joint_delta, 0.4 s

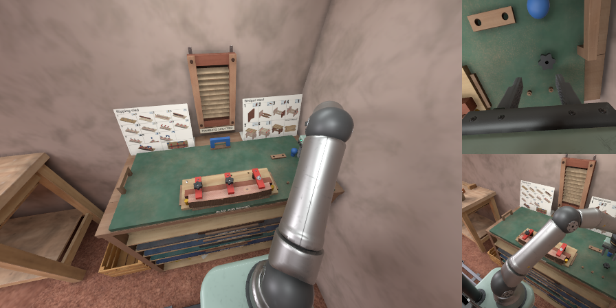R joints 32 43 -8 77 6 61 -36, 532 -373 138, 0 0 -100, -10 -100 0, 55. Torso joints 572. Base. Camera 13 134 718, 71 -14 -69, -19 -98 0

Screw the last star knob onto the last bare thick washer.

R522547516479494472439500
